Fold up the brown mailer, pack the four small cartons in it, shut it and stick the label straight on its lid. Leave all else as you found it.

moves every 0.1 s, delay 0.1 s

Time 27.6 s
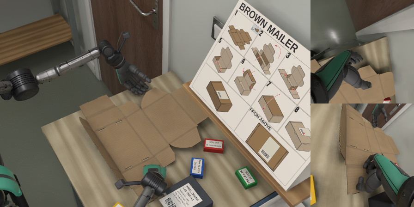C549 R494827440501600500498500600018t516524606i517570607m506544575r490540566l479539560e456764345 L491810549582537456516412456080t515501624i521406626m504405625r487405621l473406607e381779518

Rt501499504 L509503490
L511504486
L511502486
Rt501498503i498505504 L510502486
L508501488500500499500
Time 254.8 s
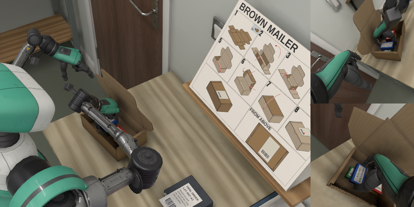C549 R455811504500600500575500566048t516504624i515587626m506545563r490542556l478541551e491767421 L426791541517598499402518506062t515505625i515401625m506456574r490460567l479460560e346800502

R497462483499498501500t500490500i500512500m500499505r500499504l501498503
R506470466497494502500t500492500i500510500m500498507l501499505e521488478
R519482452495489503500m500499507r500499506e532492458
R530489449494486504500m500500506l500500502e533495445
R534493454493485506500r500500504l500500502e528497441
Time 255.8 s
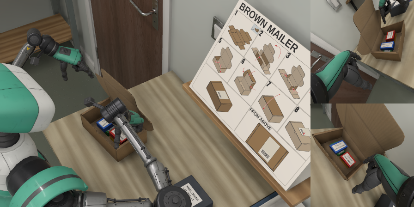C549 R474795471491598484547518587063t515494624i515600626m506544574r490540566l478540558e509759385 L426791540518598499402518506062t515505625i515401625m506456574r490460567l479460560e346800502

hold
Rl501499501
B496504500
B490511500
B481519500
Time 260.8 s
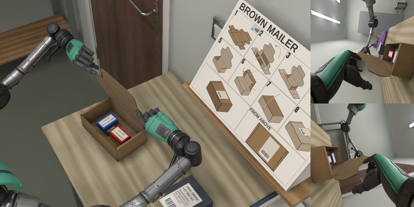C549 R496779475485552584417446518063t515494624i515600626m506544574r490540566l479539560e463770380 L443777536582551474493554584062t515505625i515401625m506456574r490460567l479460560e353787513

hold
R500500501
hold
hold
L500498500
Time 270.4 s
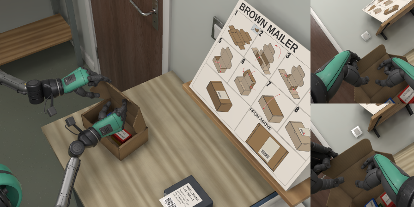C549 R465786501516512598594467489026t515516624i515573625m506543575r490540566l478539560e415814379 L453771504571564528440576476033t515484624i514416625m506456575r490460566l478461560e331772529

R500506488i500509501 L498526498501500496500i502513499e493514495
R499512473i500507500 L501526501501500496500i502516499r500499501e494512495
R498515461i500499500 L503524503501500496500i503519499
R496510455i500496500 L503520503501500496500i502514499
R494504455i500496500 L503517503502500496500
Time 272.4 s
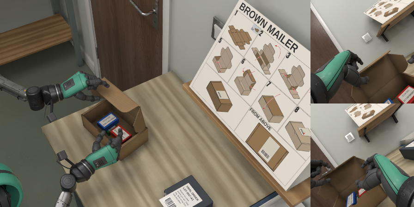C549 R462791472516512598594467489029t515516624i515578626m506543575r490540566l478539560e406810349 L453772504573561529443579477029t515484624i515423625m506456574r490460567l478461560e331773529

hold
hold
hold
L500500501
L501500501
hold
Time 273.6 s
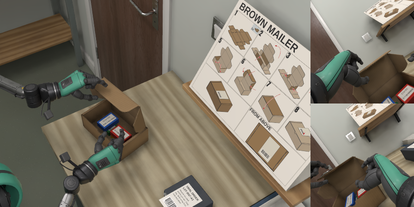C549 R465789470509513599594466496029t515516624i515578626m506543575r490540566l478539560e410808347 L449771504573563524441577476029t515484624i515423625m506456574r490460567l478461560e329772529

R543475483491476492500 L461498530482511503500
R538480490491477493500 L471500542481512503500
R533486497492479494500 L479502550481512503500
R527490501493483495500e527478508 L486502546483511503500
R517495502495489496500e515493510 L494500529488507502500
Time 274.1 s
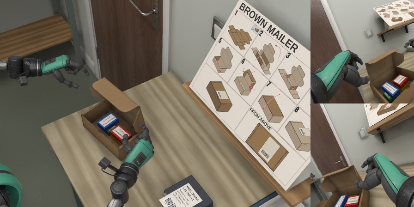C549 R483780464474529592582457537029t515516624i515578626m506543575r490540566l478539560e440781334 L433772521572569489432565466029t515484624i515423625m506456574r490460567l478461560e299758530

R509499503496493497500 L500499513493504500500
R505500503498495498500 L502501504495503501500
R505499503498496498500 L503502504495503501500
R505500504498496499500 L503501505495503501500
R505500504498495499500 L504501504495503501500
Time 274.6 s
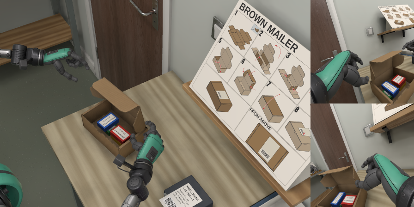C549 R488780466464535586575456549029t515516624i515578626m506543575r490540566l478539560e446779340 L433772527569567474428559463029t515484624i515423625m506456574r490460567l478461560e298749531

R505500504498495499500 L506501500495505500500
R505499503498495498500 L505503500495505501500
R506499504498494498500 L503502510495502501500
R511500509496490497500 L506505519491503502500
R516500515494486495500 L512510521487507503500
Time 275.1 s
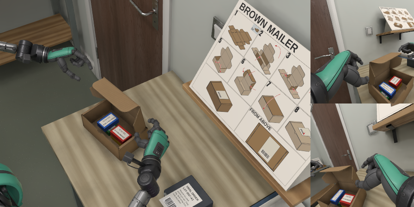C549 R490780467456539581569456558029t515516624i515578626m506543575r490540566l478539560e449779344 L435772529567565464426556463029t515484624i515423625m506456574r490460567l478461560e304735533

R521501521493482494500 L518514523484510503500e553472500
R523505527492479494500 L525522524481512504500e560499502
R517505525492481494500 L523521520482511503500
R508503515 L513512510489507502500
L503501503
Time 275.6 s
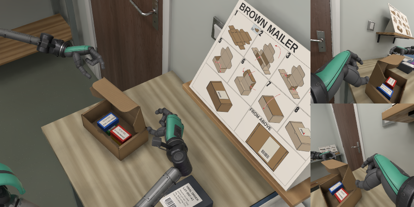C549 R499783478438553559542459581029t515516624i515578626m506543575r490540566l478539560e460778370 L445781539554554436416541464029t515484624i515423625m506456574r490460567l478461560e330726533

hold
hold
R501500500500500500500
hold
hold
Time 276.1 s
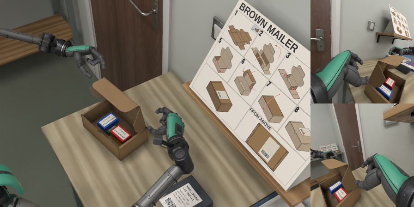C549 R499782478439553558542459581029t515516624i515578626m506543575r490540566l478539560e460777372 L445780539554553435416541464029t515484624i515423625m506456574r490460567l478461560e332727533

L500499501
L500499500
hold
hold
R491502502 L502502489e493506502
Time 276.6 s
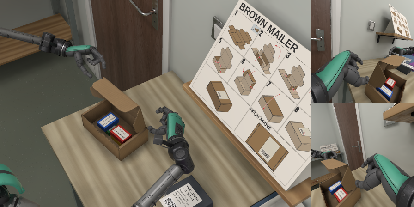C549 R499782478439553558542459581029t515516624i515578626m506543575r490540566l478539560e460777373 L445780539554553435416541464029t515484624i515423625m506456574r490460567l478461560e333727533

R482503505 L504504478500499500500e490508503
R476504507 L505504472e489510503
R475504508 L507503472e493512503
R475504512 L510503473e496516503
R475504514 L512505474e499515502
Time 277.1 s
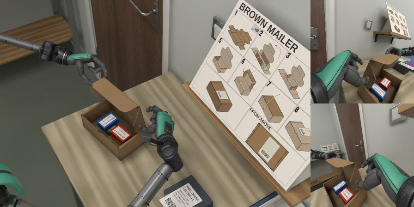C549 R488784482439553558542459581029t515516624i515578626m506543575r490540566l478539560e458779369 L449783526555553435416541463029t515484624i515423625m506456574r490460567l478461560e329733534

R478504510 L509504477e500510501
R480508502 L503507480e499509501
R483513494 L494512483e492513502
R484517489 L487518485
R488522487 L485522488
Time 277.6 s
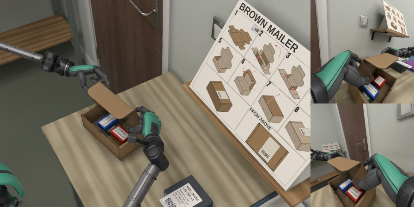C549 R479788483439553558542459581029t514516624i515578626m506543575r490540566l478539560e456781365 L449787518555553435417541463029t514484624i515423625m506456574r490460567l478461560e328738535

R492523489t501501500 L487522492
R496516493i500497499 L492515496t501499500
Rt501504500i501494499m500500499
Rt501507499i501491499m500500497r500500498l501501498
Rr500500497 Li500503500
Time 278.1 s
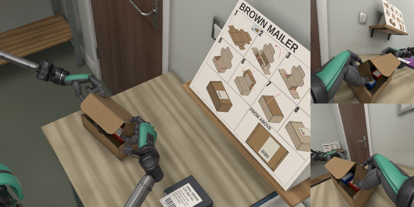C549 R476796479439553559542459581027t515518624i515579625m506543574r490540565l479539559e453784361 L445794515555553435417541463030t515484624i515421625m506456574r490460567l478461560e324744535

Rt500506499m500500497l501500497
Ri500492499m500500497r500500497l500500498
Rt500504500i500492499m500500497r500500497l500500498 L500499499t502499500
Rt501501500i500494499m500500497l500501498 L499499498i500502500
Rt501499501i500496500r500501498
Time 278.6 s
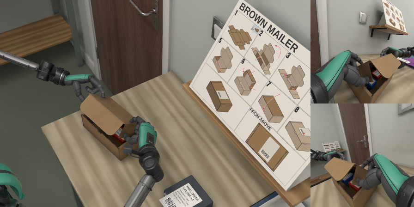C549 R476796479439553558542459581021t515523624i515576625m506543569r490540561l479540555e453784361 L445794515555553435417541463029t515484624i515422625m506456574r490460567l478461560e323744535

Rt501498501i500497500 L500499498
Rt501497500m500500501r500501500 Li500503500
Rt500498500i500498500m500500502r500500502l500500501 L500499499
R501498498t500498500 L500499500500501501500t501499501
R509492492500500499500t500496500i500501500m500500502r500500502l500500502 L500499500502504502500
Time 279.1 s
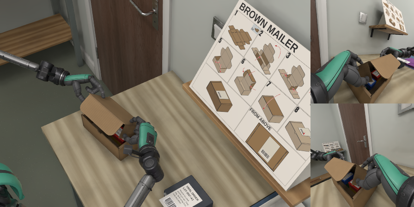C549 R476796479439553558542459581025t515520624i515577626m506543569r490541562l478540555e453784360 L445794514554553435416540463029t516484624i515423626m506456574r490460567l478461560e324743535

R514485486501502496500t500492500i500504500m500500504r500500502l501499503 L501498500504508503500
R508480486504505489500t501490500i500507500m500500504r500500502 L501498501505510504500
R496480489506508482500t500492500r500500502l500499503 L501498501506510505500e515485498
R488480490508511475500i500504500r500500502e491488465 L500499500506510505500t499500499
R483480489509513471500r500500502l500500501 L500500501506510505500i500503499e512491497
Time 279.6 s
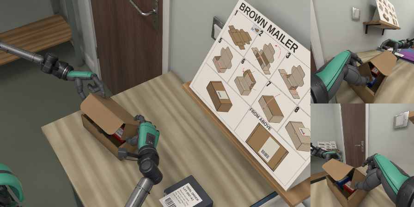C549 R479788474459561568538444573038t515510624i515584626m506543574r490541565l479539559e452780350 L445794515540562433409537480029t516483625i515422626m506456574r490460567l478461560e331735534

R481480488510514468500 L501498501506510504500
R480485488511514467500 L500500500505510504500e512495497
R481487489510513470500 L500499500505510504500i501504500e512495497
R483490490508511475500 L501499500505510505500e512497497
R485493493506508483500 L501499500506510505500e511499497
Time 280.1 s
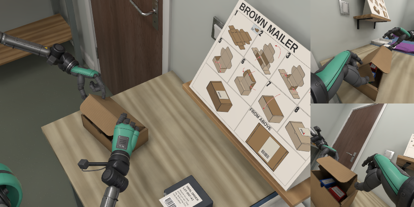C549 R472780469505558581518419557040t515509624i515584626m506543574r490541566l479539560e445776336 L445793515525570433405532497029t515483624i515422625m506456574r490460567l478461560e336733533

R485496499504504490500 L501498500506509504500i501505500
R480499511e512488505 L501498499505508503500e511500497
R476503522e520490516 L501499499503507503500
R475505527e520498522 L500500500503507503500e508503498
R482503520 L500499500
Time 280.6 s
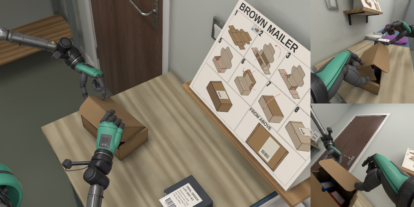C549 R463779473517553583510415552040t515509624i515584626m506543574r490541566l479539560e447771335 L445793516511577437404525513029t515483624i515423625m506456574r490460567l478461560e342732532

R491502508
R498500501500500500500
R499500499 Li500503500
hold
R500500500
R497507505 L499501498
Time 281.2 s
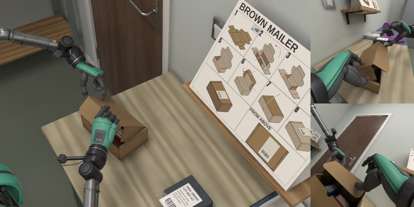C549 R459780477517553583510415552040t515509624i515584626m506543574r490541566l479539560e450772340 L445793516509578438404524516028t515483624i515423625m506456574r490460567l478461560e343733532

R493516511 L499501496
R496521514500501500500 L499502496500501500500
R502522513 L499502497i501502500
R506520510 L498504497
R506518508 L496506496i500501500
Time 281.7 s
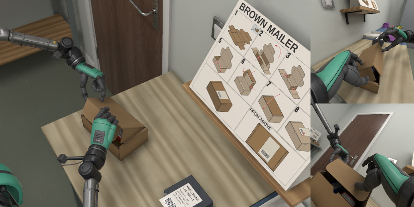C549 R458787482518553583511415552039t515509624i515584626m506543574r490541566l479539560e449780345 L444793515509578438404524517028t515483624i515424625m506456574r490460567l478461560e343733532

R502514502 L494508495
R498509497 L494509494i499500500
R495507495 L495510495i500501500
R495506495t499502501 L496511495
R492503491e490503491 L497509496i501502500
